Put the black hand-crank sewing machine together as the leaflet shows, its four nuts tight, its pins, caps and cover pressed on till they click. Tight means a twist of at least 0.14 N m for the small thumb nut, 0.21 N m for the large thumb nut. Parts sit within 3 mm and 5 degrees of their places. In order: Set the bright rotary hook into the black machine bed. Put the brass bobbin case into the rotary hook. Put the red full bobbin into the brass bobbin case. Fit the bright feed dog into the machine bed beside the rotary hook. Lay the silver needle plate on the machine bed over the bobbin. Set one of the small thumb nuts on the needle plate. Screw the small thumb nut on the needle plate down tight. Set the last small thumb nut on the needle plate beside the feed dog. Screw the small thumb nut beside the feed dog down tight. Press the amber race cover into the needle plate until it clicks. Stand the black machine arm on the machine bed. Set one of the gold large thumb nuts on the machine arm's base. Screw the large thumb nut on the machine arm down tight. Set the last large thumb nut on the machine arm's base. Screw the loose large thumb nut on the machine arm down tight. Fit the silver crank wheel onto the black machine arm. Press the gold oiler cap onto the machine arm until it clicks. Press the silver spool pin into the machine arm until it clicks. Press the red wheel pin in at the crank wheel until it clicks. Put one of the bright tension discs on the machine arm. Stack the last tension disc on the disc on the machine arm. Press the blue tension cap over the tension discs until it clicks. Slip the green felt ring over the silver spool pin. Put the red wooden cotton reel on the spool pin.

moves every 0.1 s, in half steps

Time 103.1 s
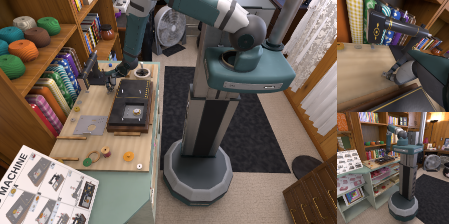C549 R424673446477594477428500570000t515539623i517555625m506543569e491544432

Rm500500497
hold
R505496516m500500497
R505486516
R507476518m500500497
R507468518498500502500
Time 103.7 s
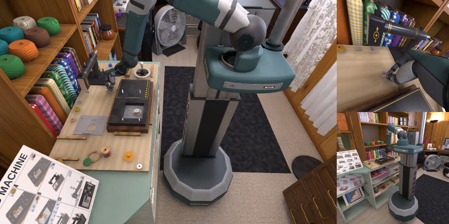C549 R424670446477594477428499570000t515539623i517555625m506544565e492542431

R507462518
R505462516m500501499
R507474516
hold
R505500518
